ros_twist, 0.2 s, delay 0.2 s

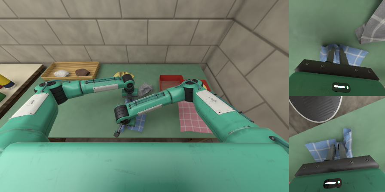R 348 108 14, 7 -1 -100, 17 99 0, 15. L 541 104 14, -7 0 -100, 3 -100 0, 17. Base. Head 0 54. Camera 127 1 661, 58 0 -81, 0 -100 0

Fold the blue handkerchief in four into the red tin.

right_twist: {linear: {x: -0.004, y: -0.002, z: 0.000}, angular: {x: 0.00, y: 0.00, z: 0.00}}
right_gripper: {position: 0.012}
left_twist: {linear: {x: 0.000, y: 0.000, z: 0.000}, angular: {x: 0.00, y: 0.00, z: 0.00}}
left_gripper: {position: 0.012}
cmd_vel: {linear: {x: 0.000, y: 0.000}, angular: {z: 0.00}}
head: {pan: 0.00, tilt: 0.00}
